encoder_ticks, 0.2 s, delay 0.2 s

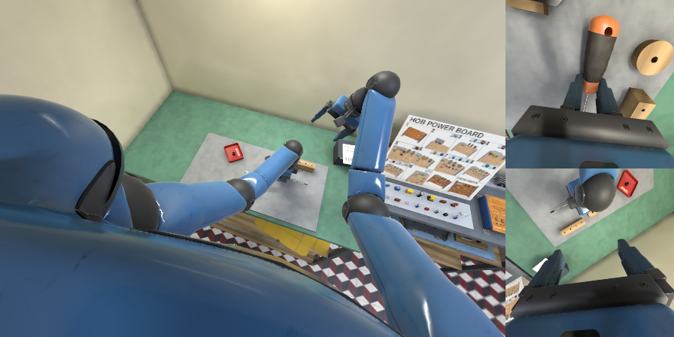R joints -14 43 79 22 -111 32, 640 2 349, 5 37 -93, 14 92 37, 94. L joints -15 28 50 0 -78 -70, 566 85 35, 0 0 -100, 100 9 0, 27. Torso joints 803. Base. Head 25 60. Camera 91 28 912, 45 21 -87, 43 -90 0
1890,2532,2942,2296,785,2412,94,1876,2364,2615,2048,1163,1257,27,803,0,0,2048,2335,2734

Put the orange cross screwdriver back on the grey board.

1890,2532,2941,2296,785,2412,94,1876,2376,2575,2048,1191,1257,14,803,0,0,2048,2334,2734
